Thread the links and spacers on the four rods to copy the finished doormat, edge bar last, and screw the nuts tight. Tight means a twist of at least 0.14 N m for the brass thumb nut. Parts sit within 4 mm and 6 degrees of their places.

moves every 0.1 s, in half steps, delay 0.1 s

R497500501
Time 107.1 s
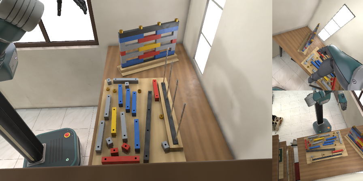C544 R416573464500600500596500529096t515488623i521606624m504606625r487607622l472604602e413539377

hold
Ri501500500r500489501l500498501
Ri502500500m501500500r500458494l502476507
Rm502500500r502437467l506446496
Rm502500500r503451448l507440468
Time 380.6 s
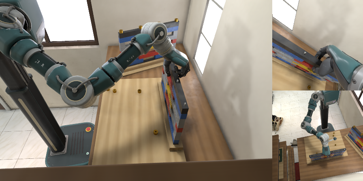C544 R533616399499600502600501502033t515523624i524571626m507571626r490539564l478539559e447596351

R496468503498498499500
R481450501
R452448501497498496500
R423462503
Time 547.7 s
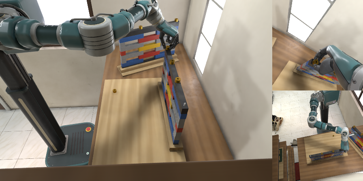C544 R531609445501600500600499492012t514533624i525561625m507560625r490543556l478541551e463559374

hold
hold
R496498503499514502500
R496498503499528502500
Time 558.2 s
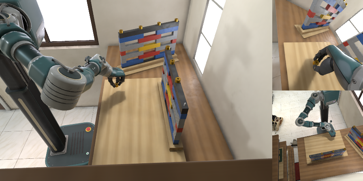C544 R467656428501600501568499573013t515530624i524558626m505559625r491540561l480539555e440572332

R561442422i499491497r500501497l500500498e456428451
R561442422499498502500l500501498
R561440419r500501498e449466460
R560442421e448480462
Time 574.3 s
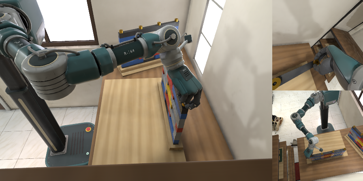C544 R535609353501600500552499415014t514533624i524561625m506562624r490541558l479541552e445562337

R497498501499606502500
R496498503497598501500r500501499
R495498502499588502500t502514496
R495496502499566502500t501507498i499497499m500497499
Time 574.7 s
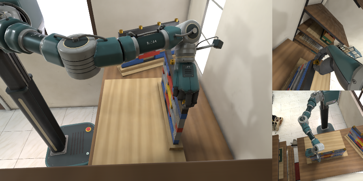C544 R535609353500600499485499401014t514533624i524561625m506562624r490542556l478541551e457562356

R494498503500534500500t501500500i500501500m500501500r500499501
R495496502500490500500t500499500
R493498501500448500500t500498500i500501500m500501500
R495498502500422500500t500498500i500501500
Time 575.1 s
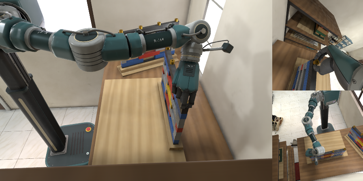C544 R535609353500600499487499401018t514531624i524563625m506564625r490541557l478541551e457562356

R495500502500406500500
R496500503502396501500
R496500503502390501500
R496498503502390501500
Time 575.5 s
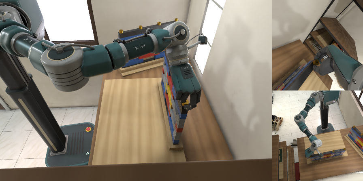C544 R535609352500600499555499416020t514529624i524564625m506564625r490541557l478541551e445563337

R496498503500390500500
R496498503502390501500i500501500r500500502l500499502e441486442
R496498503503396499500t501499500m500501500l500498505
R497496501503404499500i500501500
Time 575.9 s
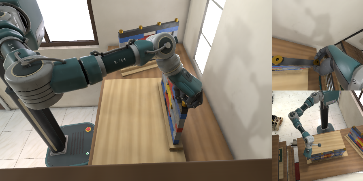C544 R534609353500600499597500477020t514529624i524564625m506565625r490541559l478540553e433562325

R497498501503408499500r500500502l501499503
R500498500503412499500l501500502
R500498500503414499500r500500502
R497498501503414499500r500500502l500500502
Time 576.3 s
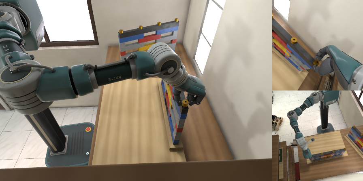C544 R534609352500600500592500539022t515529624i524565625m506565625r490541561l479539557e432564324

R497498501503410499500m501500500r500499505l500500503
R496498503501432498500t500504500i500496500m501496500
R498498504
Rt500501500i500496500m500496500
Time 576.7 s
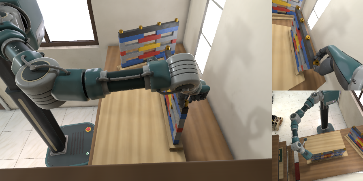C544 R535609352501600501565499576017t515530624i524562625m507563625r490540566l479539559e439566330

R495496502500504500500t500503499i499500500m499499499
R496498503500526500500t501510497i499497499m499497498r500500498l500500498e487494486
R497498501498560499500t502516495i499495498m499494497r500500497l501500497
R496496503498582499500r500500497
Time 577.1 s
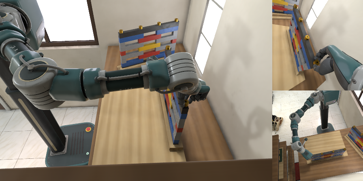C544 R535609352500600500579499561015t515532623i524561625m506562625r490540564l479539558e435565327

R496496503498588499500i499493498m500492497r500500497l501501497
R498496504501588498500t501513496r500500497
R498498504501588498500r500500497l500500498
R498498504500592500500t501514496r500500497l500500498
